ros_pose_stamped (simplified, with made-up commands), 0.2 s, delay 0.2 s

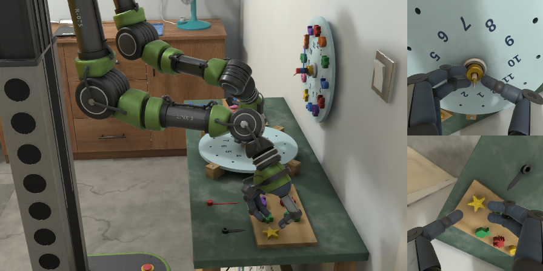R 490 -411 49, 4 -5 -100, -63 77 -7, 39, tips 0 -28 129, 12 27 130, -12 27 130. L 500 -4 51, 1 0 -100, 73 68 0, 19, tips 0 18 126, 12 -22 132, -12 -14 131. Base. Camera 277 -1315 728, 6 89 -44, 100 -7 -1
right_pose: {position: {x: 0.4898, y: -0.4115, z: 0.0491}, orientation: {x: -0.336, y: 0.941, z: -0.032, w: 0.012}}
right_gripper: {position: 0.0386}
right_thumb: {thumb_x: 0.0000, thumb_y: -0.0282, thumb_z: 0.1293}
right_index: {index_x: 0.0115, index_y: 0.0275, index_z: 0.1303}
right_middle: {middle_x: -0.0115, middle_y: 0.0275, middle_z: 0.1303}
left_pose: {position: {x: 0.5001, y: -0.0039, z: 0.0511}, orientation: {x: 0.400, y: 0.917, z: 0.000, w: 0.005}}
left_gripper: {position: 0.0185}
left_thumb: {thumb_x: 0.0000, thumb_y: 0.0178, thumb_z: 0.1256}
left_index: {index_x: 0.0115, index_y: -0.0221, index_z: 0.1317}
left_middle: {middle_x: -0.0115, middle_y: -0.0135, middle_z: 0.1308}
base: {forward: 0.0000, left: 0.0000, turn_left: 0.000}

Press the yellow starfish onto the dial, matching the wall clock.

right_pose: {position: {x: 0.4888, y: -0.4108, z: 0.0502}, orientation: {x: -0.336, y: 0.941, z: -0.033, w: 0.012}}
right_gripper: {position: 0.0387}
right_thumb: {thumb_x: 0.0000, thumb_y: -0.0285, thumb_z: 0.1294}
right_index: {index_x: 0.0115, index_y: 0.0276, index_z: 0.1302}
right_middle: {middle_x: -0.0115, middle_y: 0.0276, middle_z: 0.1302}
left_pose: {position: {x: 0.4948, y: 0.0005, z: 0.0500}, orientation: {x: 0.402, y: 0.916, z: 0.000, w: 0.002}}
left_gripper: {position: 0.0349}
left_thumb: {thumb_x: 0.0000, thumb_y: 0.0250, thumb_z: 0.1292}
left_index: {index_x: 0.0115, index_y: -0.0261, index_z: 0.1307}
left_middle: {middle_x: -0.0115, middle_y: -0.0271, middle_z: 0.1310}
base: {forward: -0.0002, left: 0.0002, turn_left: 0.001}
